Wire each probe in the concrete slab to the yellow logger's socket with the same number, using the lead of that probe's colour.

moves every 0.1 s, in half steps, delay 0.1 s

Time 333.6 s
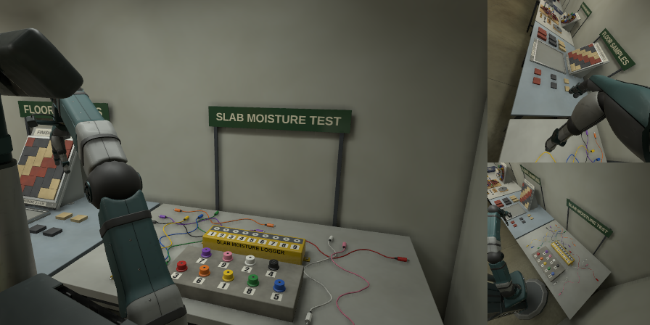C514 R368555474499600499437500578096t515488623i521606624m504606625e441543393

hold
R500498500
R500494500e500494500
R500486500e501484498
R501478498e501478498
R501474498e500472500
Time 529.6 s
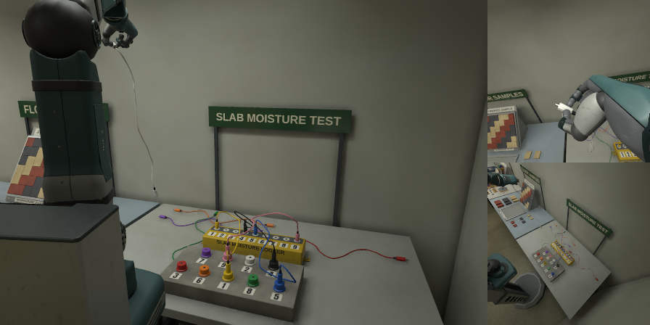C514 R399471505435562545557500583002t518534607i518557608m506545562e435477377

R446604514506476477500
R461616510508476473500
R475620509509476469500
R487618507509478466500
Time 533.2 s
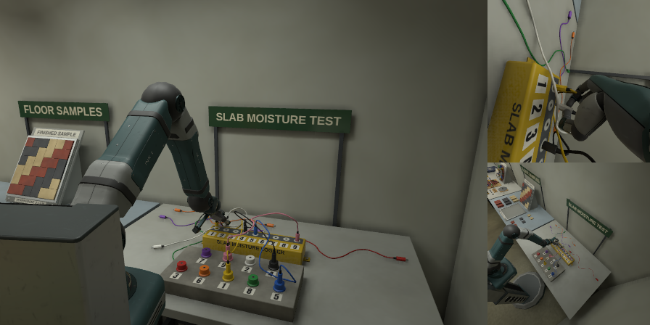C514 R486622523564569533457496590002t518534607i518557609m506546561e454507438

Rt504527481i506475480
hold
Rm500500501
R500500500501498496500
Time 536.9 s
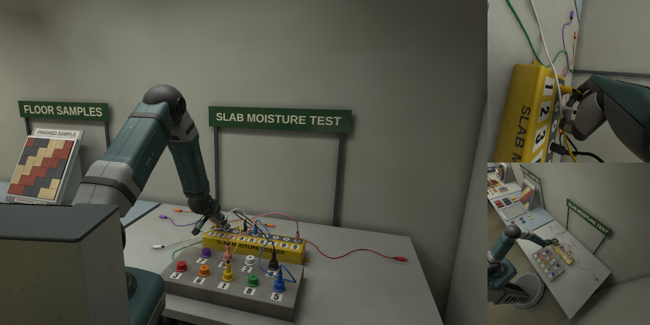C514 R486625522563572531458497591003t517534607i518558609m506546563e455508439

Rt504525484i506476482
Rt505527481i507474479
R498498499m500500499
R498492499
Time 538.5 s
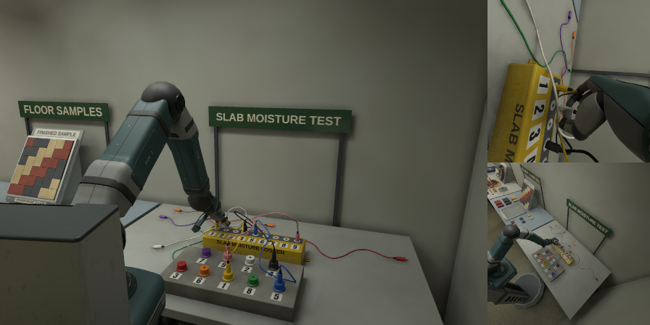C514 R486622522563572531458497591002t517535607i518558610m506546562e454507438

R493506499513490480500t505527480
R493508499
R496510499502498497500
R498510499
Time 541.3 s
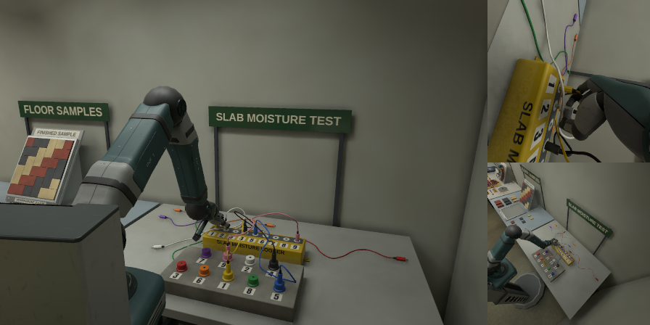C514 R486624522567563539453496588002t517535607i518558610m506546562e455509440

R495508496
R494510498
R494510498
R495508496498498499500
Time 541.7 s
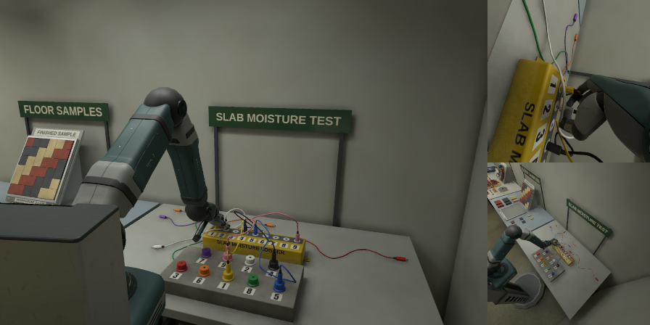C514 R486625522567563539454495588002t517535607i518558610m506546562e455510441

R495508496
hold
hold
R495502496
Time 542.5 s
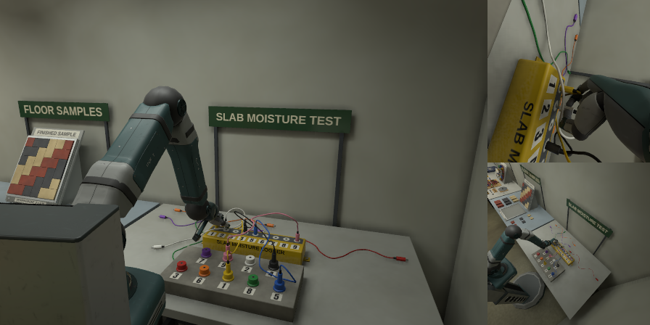C514 R486624522567563538453496588002t517535607i518558610m506546562e455509440

R497504500
R496508499
R497510498500500500500
hold
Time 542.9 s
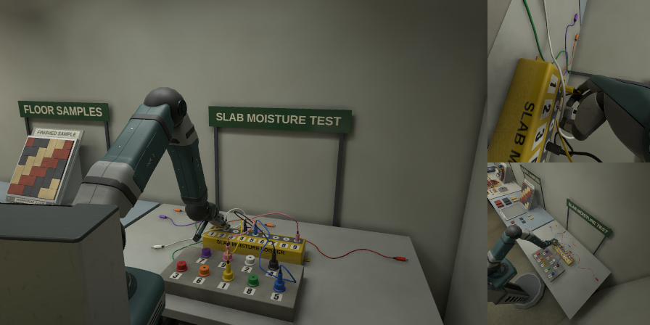C514 R486624522568563539453496588002t517535607i518558610m506546562e455510441

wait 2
R498502499
R498496499
R498494499
R497494500
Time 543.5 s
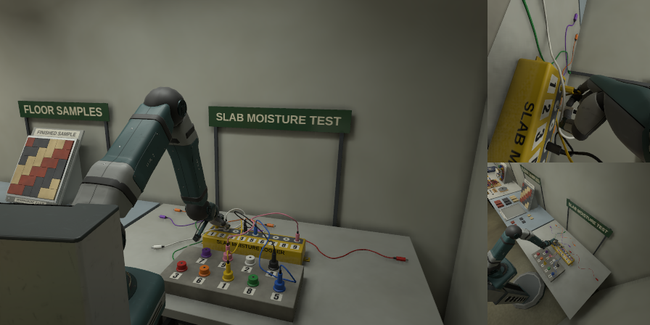C514 R486624522567563538454496589002t517535607i518558610m506546562e455510440

R497500500
R497506500
R497508500
R497508500
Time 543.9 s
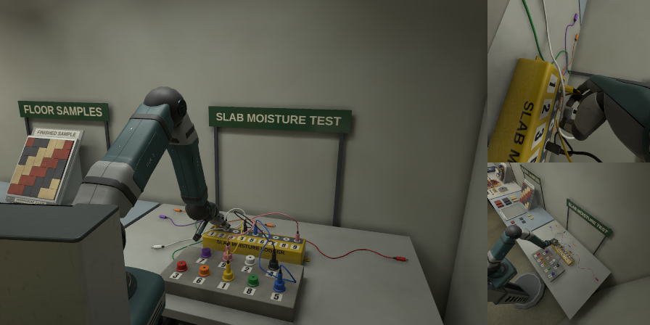C514 R486624522568563538454496588002t517535607i518558610m506546562e455510441

hold
R498508499
R498508499
hold
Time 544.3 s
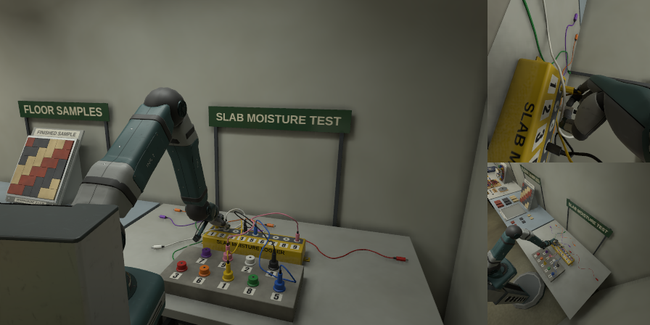C514 R486625522567563539454495588002t517535607i518558610m506546562e455510441

R498508499
R498510499
R500514497
R500518497499500502500
R500520497
R502518497499500502500
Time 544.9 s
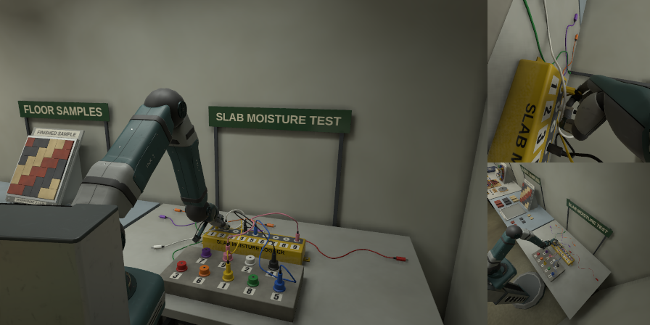C514 R486625522567563539454495589002t517535607i518558610m506546562e455511441

R502520497
R502520497497500500500
hold
hold
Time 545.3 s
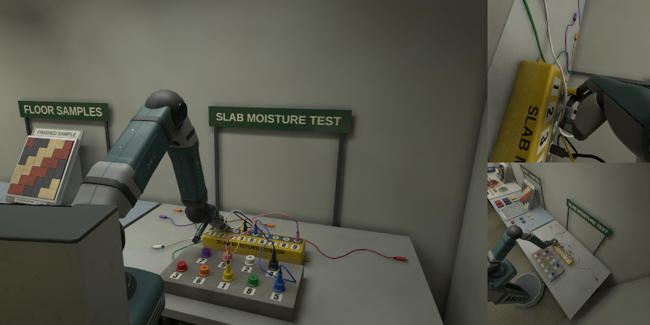C514 R486626522567564538455494589002t517535607i518558610m506545562e455512442

R501518496
R501520496
R504522495
R504524495
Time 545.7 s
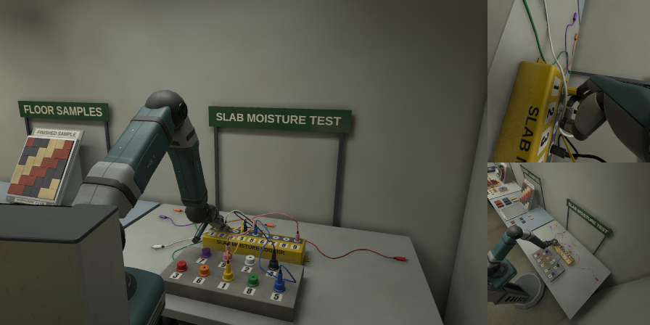C514 R486626522567564539455494589002t516535607i518558610m506546562e455512442

hold
hold
R500512497498500499500
R498502499500500500500t505526481i507473479
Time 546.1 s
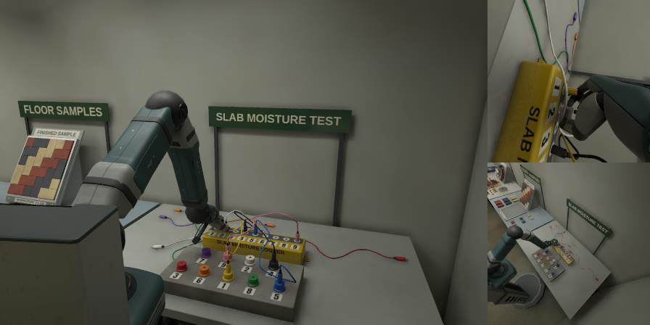C514 R486627522567564539455493589002t516535607i518558610m506546562e455512442

Rt504519487i505481485m500499503
R498502499t502505496i501497494m500499506
Rt501492499i499509497m500498509
Rt501490499i499511497m500500507
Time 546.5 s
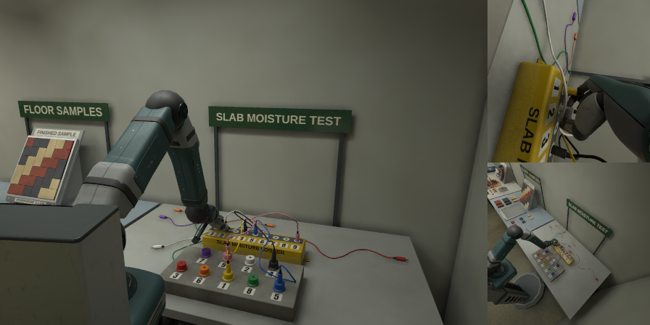C514 R486627522566564538455493589001t516535607i518558610m506544565e455512442

Rt500488500i498512499m500500508
Rt500494501i499509500m500501507
Rt500499500m500500506
R500496500
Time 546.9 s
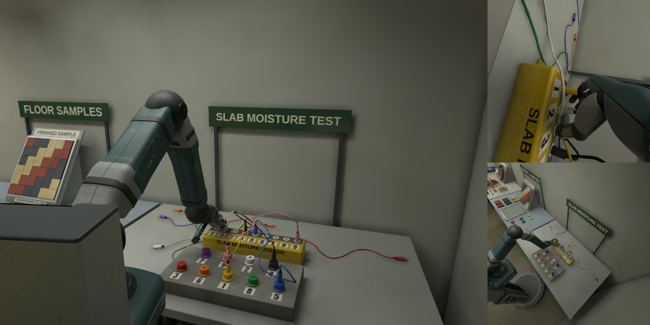C514 R485627522566564539455493589018t517524606i517570607m506544574e455512442

R500464500500500500500
R496428499499500502500i500499500
R484398495497502510500i500497500m499500499
R469386494494506521500i501496500m500500497
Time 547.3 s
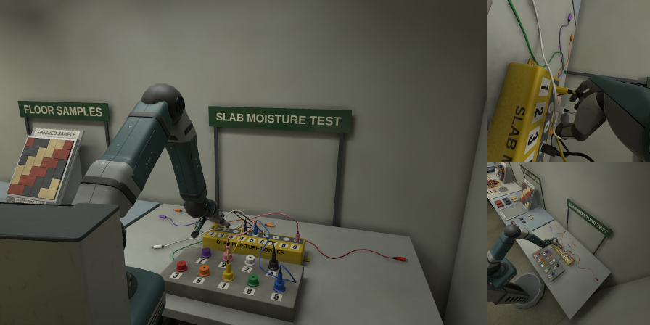C514 R484619522566565539455493589018t517525606i517573607m506544578e453506438

R452390493494510531500m500500497
R435406489493512535500i500499500
R421436487492512539500t500503499i500497499m500500498
R414470486491512541500t500501500i500498500m500500499
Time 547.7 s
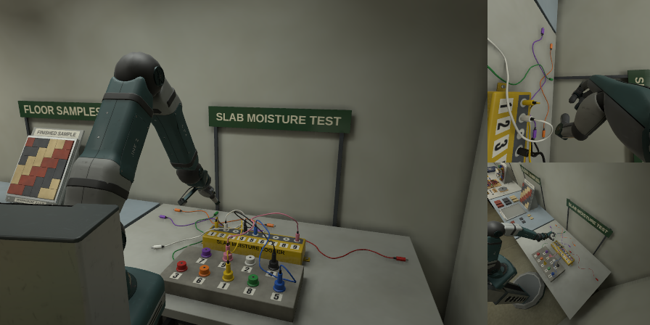C514 R474597520553578532462488592016t517525606i517569607m506544575e446491421

R406508487489514540500t500499500i500500501
R401538486486514540500
R401564486486514537500
R406580487488514534500
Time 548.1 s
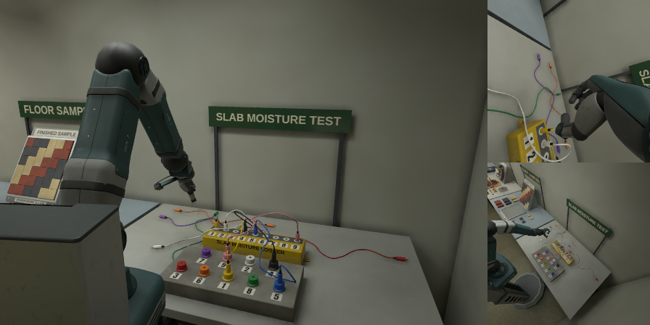C514 R454597516530593520476487596015t517526606i517568608m506544574e440488417

R415590489488514529500
R422594490487512526500
R432590490488512521500
R443582491489510517500
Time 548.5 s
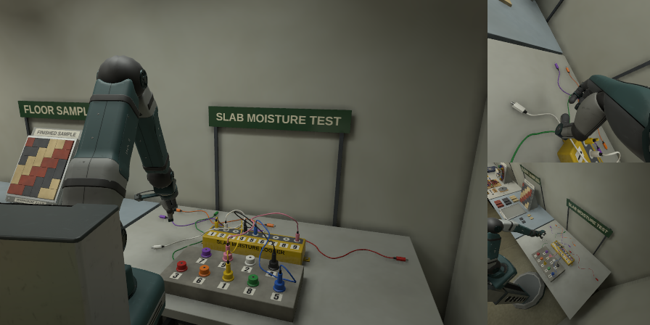C514 R435616513510599509488493599016t517525606i517569608m506544574e436495428

R461568495490508513500
R474554497493508509500
R487530497
R494510498499502502500
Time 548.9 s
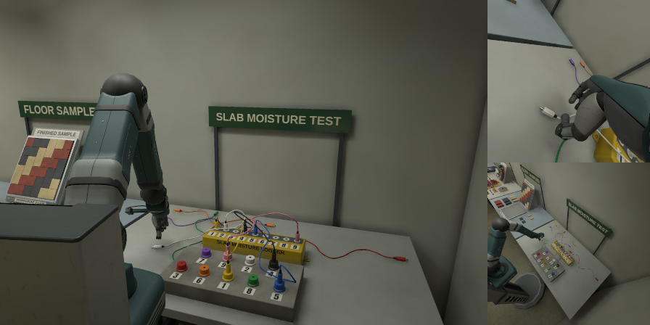C514 R426631511501600501495499600016t517525606i517569608m506544574e433503437

hold
hold
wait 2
R503498500
hold
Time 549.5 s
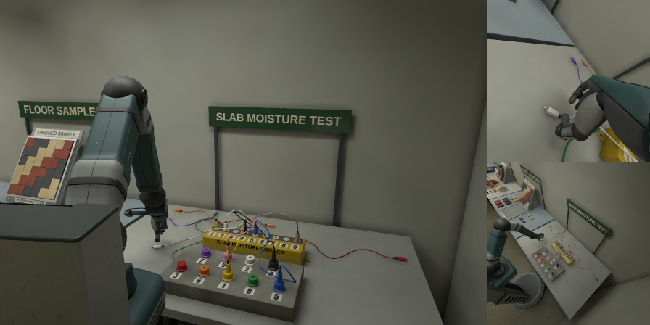C514 R425633511500600500496500600016t517525606i517569608m506544574e432504438

hold
hold
R491518498500498500500
R485534496500496500500
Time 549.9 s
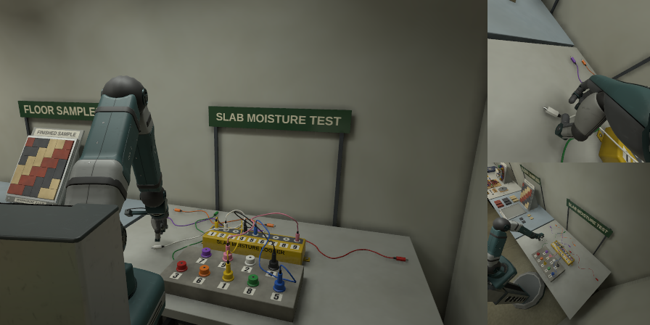C514 R426633511500600500496500600016t517525606i517569608m506544574e433504438

R487540497498496499500
R493536499
R497528500
R500518500t500505501i500495500
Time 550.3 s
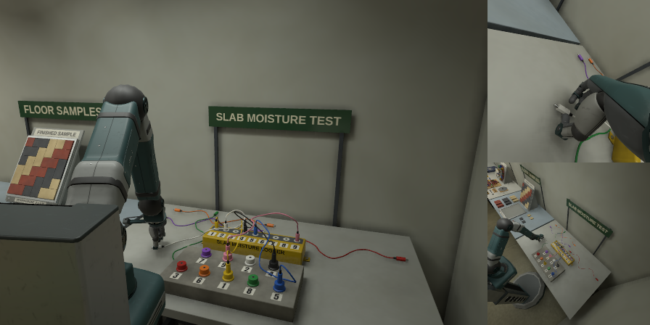C514 R423641510500600499494501600016t517525606i517569608m506544574e431509442

R500508500
Rt500504500i500495500
Rt501502500i501495500
Ri501495500
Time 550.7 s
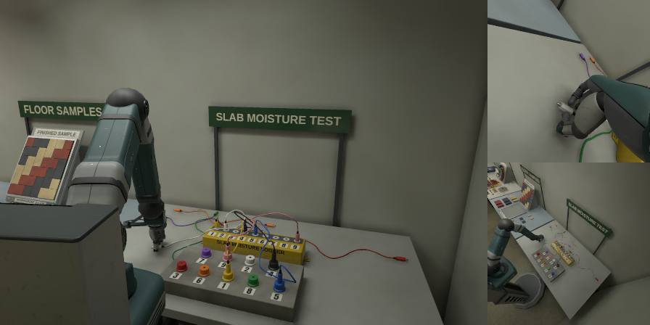C514 R423643510500600500494500600009t517530607i518564608m506544574e431510444

Rt500502500i501494500m500500501
Rt500503500i501494500
Rt499504500i500494500
Rt500504500i501494500
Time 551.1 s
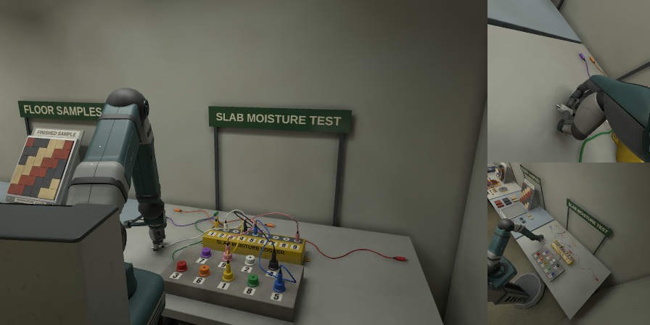C514 R423643510500600500494500600003t518532607i519557609m506544574e431510444

Rt500500499i500498499m500500499
R500502500500502503500t501502498i501497497m500500497
R500504500501516511500
R501502498501532524500t500505498i500496498m500500497
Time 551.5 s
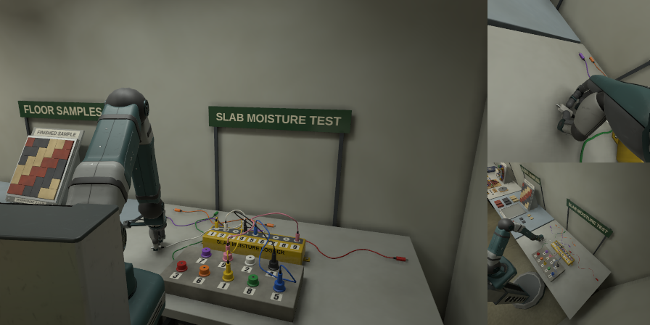C514 R423643510498600500496500600003t518532607i519556608m506544573e431510444

R502502497504544531500t500504498m500500497
R502504497507548536500
R502504497510548539500i501495498m500500497
R504506495513546538500
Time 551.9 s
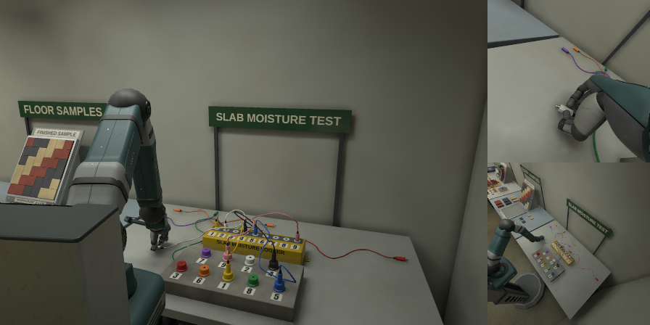C514 R423643510476597508528499596003t517533607i518557609m506544569e432511444

R502506497519544540500
R501506496524542541500m500500498
R501506496526536541500
R501506496529532538500
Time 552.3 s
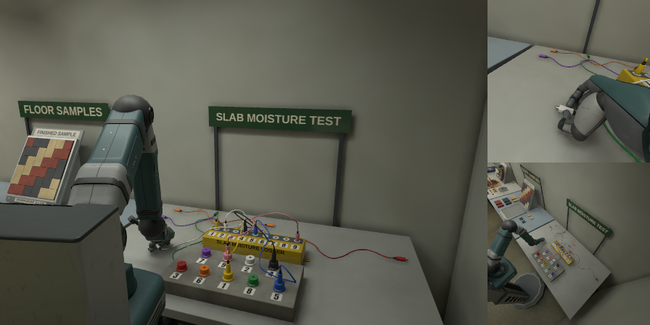C514 R422643510454583532557500582002t518533607i518557609m506544567e433515447

R501504498528526535500
R501504498526518528500
R501502498518510516500
hold
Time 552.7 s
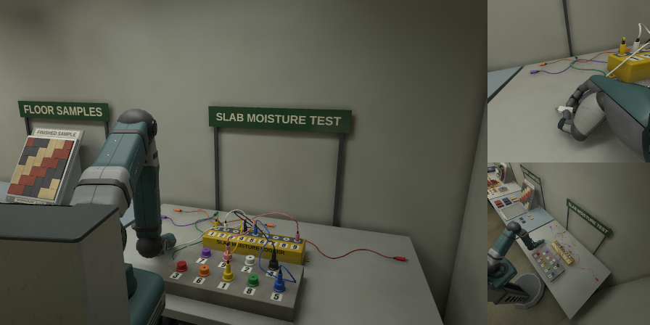C514 R422643511444563554570500572002t518533607i518557609m506544566e433524452

hold
Rt500505497i501492496
Rt501514493i503485491m500500501
Rt502522486i505478484m500501500
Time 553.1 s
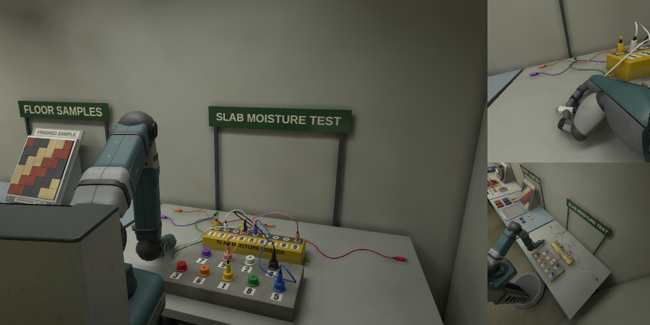C514 R422643511444561555570500571002t518533607i518557609m506544566e433525453

Rt503526482i506475479m500501499
R500498500i506474479m500501498
R500490500t503527482m500500497
R500460500t503527481m500500498
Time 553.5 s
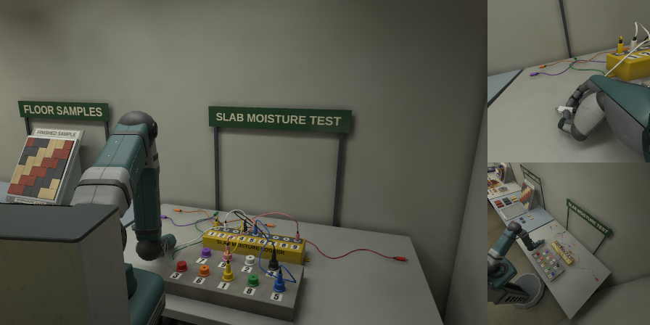C514 R422642511444562555570500571002t518533607i519556610m507545565e433525453

R503426500i506474478m500500498
R508398496499498494500
R515382491498496486500
R524376489499494479500
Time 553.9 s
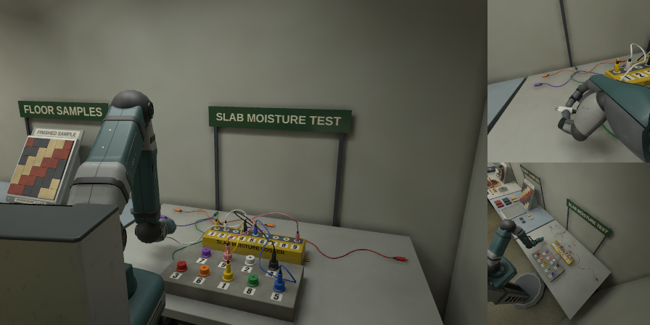C514 R423625510445563555570498572002t518533608i519556610m507545563e433512445

R531376486499492476500
R536378483497492472500
R542380479496490469500
R543382478496490466500
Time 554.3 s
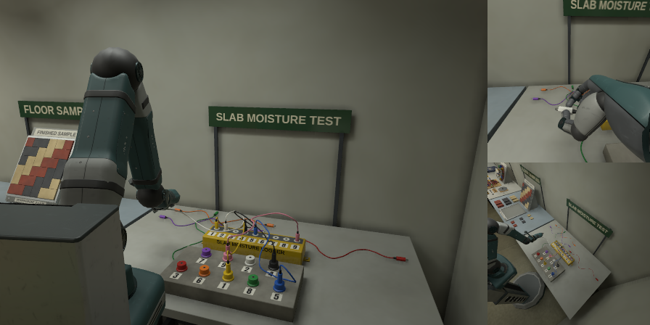C514 R431599507456574551564486576002t518533608i519556610m507545563e436490421

R544384479496488463500
R546384480494488462500
R549386480492488461500
R555394475492488461500
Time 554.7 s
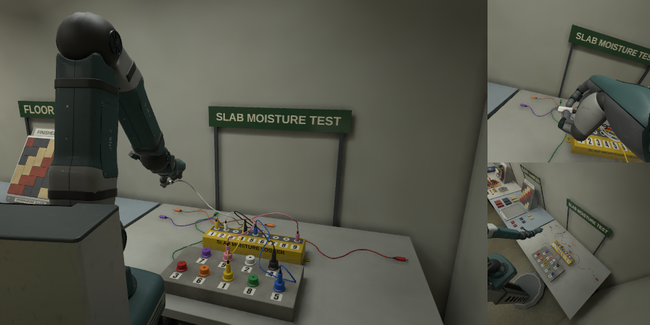C514 R443571501476586544549472582002t518533608i519556610m507545563e436478387

R563402471491488460500
R576416465489492459500
R588432459486494459500
R599450455485496460500
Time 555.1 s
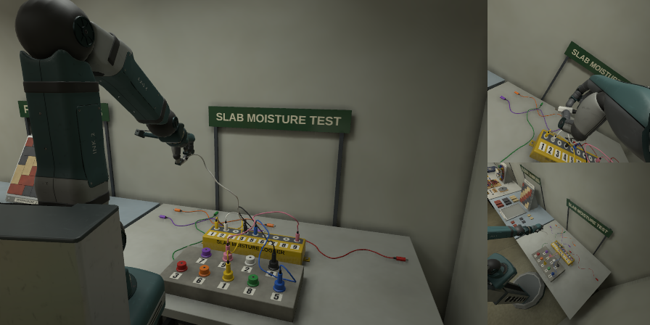C514 R456555495497592538535466587002t518533608i519556610m507545563e434477373

R605468453485498460500
R611488450482500461500
R612504448481500462500
R611522450480500464500
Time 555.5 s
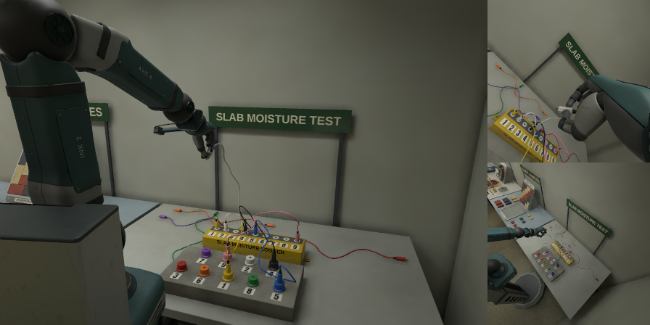C514 R479549484523593527524467591002t518533608i519556610m507545563e431478367

R611540450477500467500
R601558455476498469500
R586576461478494470500
R561598471479490471500
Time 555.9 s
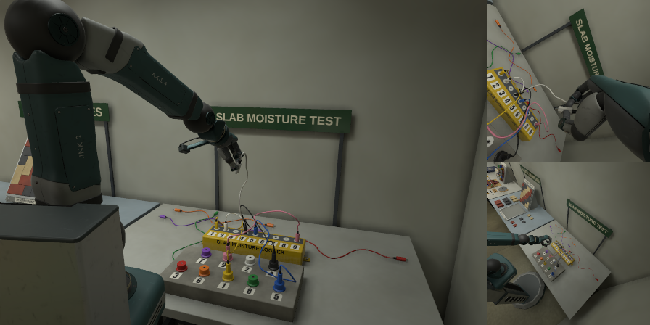C514 R501558475545588513515478596002t518533608i519556610m507545563e432477371

R538616481480486474500
R520626490482484478500
R508630496485484480500
R501630498490488487500
